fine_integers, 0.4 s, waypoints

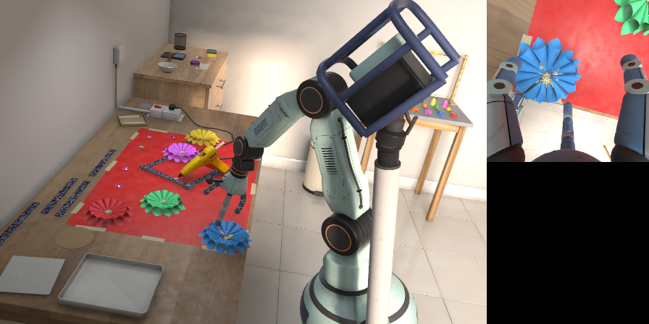R 329 -236 847, 21 -8 -98, -8 -99 6, 133, tips 0 -83 146, 78 45 143, -43 25 154. Base. Camera 222 1124 1722, 4 -89 -45, -99 -11 13
32943,-23597,84742,30537,-1189,3224,13253,0,-8305,14577,7843,4490,14303,-4282,2457,15378,0,0,0

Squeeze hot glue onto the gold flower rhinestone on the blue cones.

41940,-34372,88754,26130,969,6046,12765,0,-8108,14677,7803,4491,14298,-3796,2212,15370,1,-7,0
